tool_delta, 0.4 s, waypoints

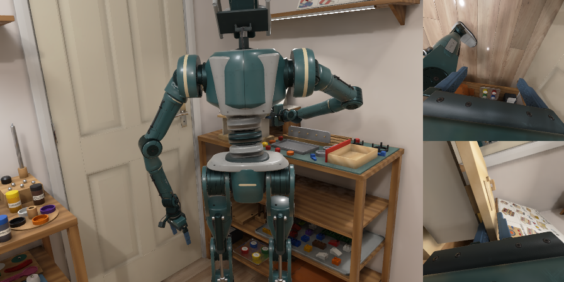R 263 375 1793, -62 5 78, -3 -100 4, 18. L -195 873 1416, 16 98 12, -61 0 79, 110. Base. Camera 1387, -2 28 96, 100 6 0

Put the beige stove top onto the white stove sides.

R499494469499500501501 L500500500500500501500 B500500500
